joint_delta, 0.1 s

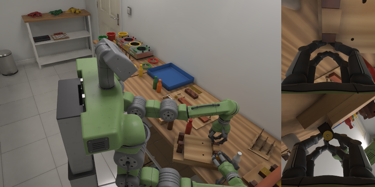R joints 25 -2 74 25 116 -122 -100, 587 -169 79, 30 91 -28, -74 41 53, 25, tips 18 -21 146, 18 20 146, -18 8 144, -18 -8 144. L joints -25 55 27 27 55 -142 53, 634 -58 69, -1 1 -100, -89 46 1, 6, tips 18 11 144, 18 -11 145, -18 -4 146, -18 5 145. Torso joints 604. Base. Camera -41 -665 961, 25 76 -59, 96 -29 4

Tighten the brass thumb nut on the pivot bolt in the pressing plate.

R496377525672414584279503t500500500i500501500m500505501r500495501 L500500500500500501500494t500462472i500552449m500552442r500448444 B500500500
